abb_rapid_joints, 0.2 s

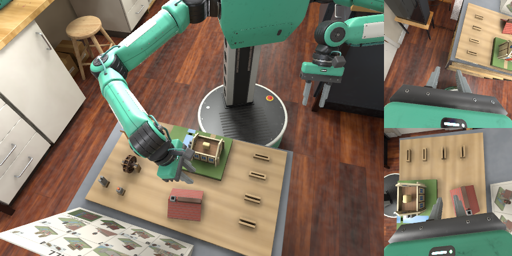R joints 71 58 -64 86 -82 80 -47, 659 -350 131, 13 42 -90, 95 -30 0, 28. L joints 95 39 -91 133 -117 81 77, 494 77 187, 50 -18 -84, -34 -94 0, 40. Torso joints 528. Camera 987 -314 848, -57 -1 -82, 11 99 -9
T_ROB_R: MoveAbsJ [70.7,57.6,-64.4,86.4,-82.0,80.5,-47.1], vmax, fine, tool0;
T_ROB_R: g_MoveTo 28.2;
T_ROB_L: MoveAbsJ [95.3,39.1,-90.6,133.2,-116.8,80.7,77.1], vmax, fine, tool0;
T_ROB_L: g_MoveTo 40.1;
Set_torso [528.3];

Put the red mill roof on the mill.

T_ROB_R: MoveAbsJ [71.1,52.8,-64.7,74.8,-82.4,81.8,-56.9], vmax, fine, tool0;
T_ROB_R: g_MoveTo 32.2;
